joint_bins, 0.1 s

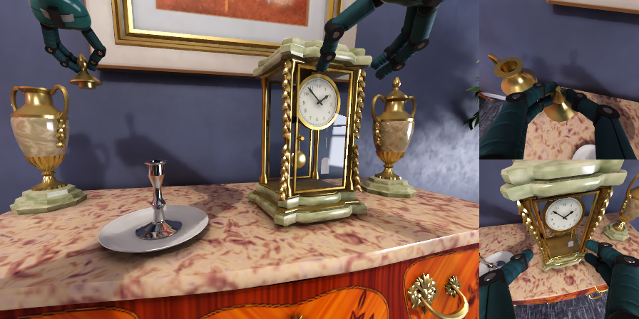R joints 90 34 -44 100 -124 73 -50, 551 81 1219, 65 55 -53, 64 -77 0, 80, tips 0 -49 145, 12 48 146, -12 48 146. L joints 121 16 88 107 101 67 -142, 383 642 1279, 46 65 -61, 82 -58 0, 10, tips 0 16 145, 12 -10 146, -12 -13 146. Torso joints 487. Camera 185 52 1106, 82 55 -12, 56 -83 0

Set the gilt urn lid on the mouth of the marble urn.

128 128 128 128 128 128 128 163 128 128 128 128 128 128 128 128 128 131 141 125 117 126 130 127 0 128 128 128 128 128 128 128 128 128 128
